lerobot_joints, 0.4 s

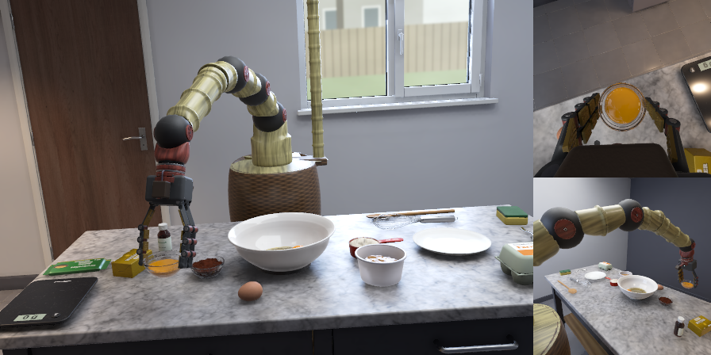R joints 16 59 6 46 0 46 0, 918 -259 1019, 36 -10 -93, -28 -96 0, 87. Torso joints 296. Camera 1870 -33 1401, -98 0 -22, 2 100 -6
{"j1.pos": 16.4, "j2.pos": 59.1, "j3.pos": 6.3, "j4.pos": 46.2, "j5.pos": 0.1, "j6.pos": 46.0, "j7.pos": 0.1, "grip.pos": 66, "t1.pos": 295.7}

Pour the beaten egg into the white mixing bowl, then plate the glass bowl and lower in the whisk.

{"j1.pos": 13.8, "j2.pos": 42.5, "j3.pos": 12.8, "j4.pos": 63.5, "j5.pos": 0.9, "j6.pos": 39.0, "j7.pos": -1.7, "grip.pos": 62, "t1.pos": 295.6}
